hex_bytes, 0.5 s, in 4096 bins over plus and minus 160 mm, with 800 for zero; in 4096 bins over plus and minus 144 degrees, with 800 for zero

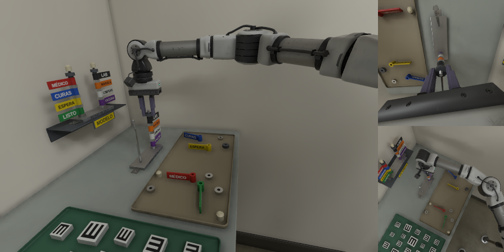R -168 215 676, 0 100 1, -100 0 10, 25. Camera 381, -2 38 92, 100 5 0

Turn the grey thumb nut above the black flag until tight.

7FB7FF8028037F5B62FFF
